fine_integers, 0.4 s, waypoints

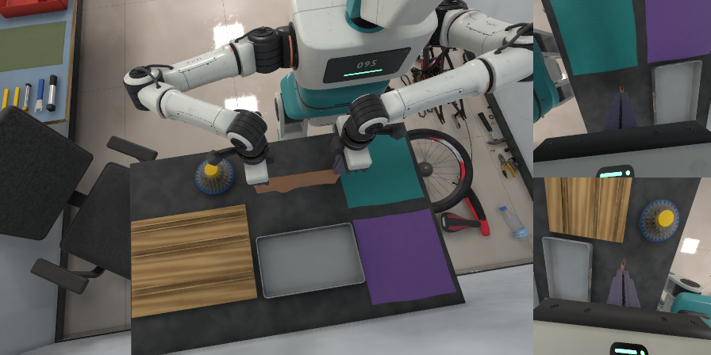R 353 -304 175, 7 4 -100, -100 0 -7, 2. L 356 -88 173, 6 -3 -100, 100 -1 6, 2. Base. Camera 604 -306 939, -32 2 -95, 15 99 -3
35310,-30414,17549,-21663,21681,-270,241,35574,-8793,17342,21875,21581,322,242,0,0,0

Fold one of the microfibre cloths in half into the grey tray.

36666,-30417,17539,-21623,21627,-530,57,36934,-8825,17359,21813,21507,453,139,-4,0,1
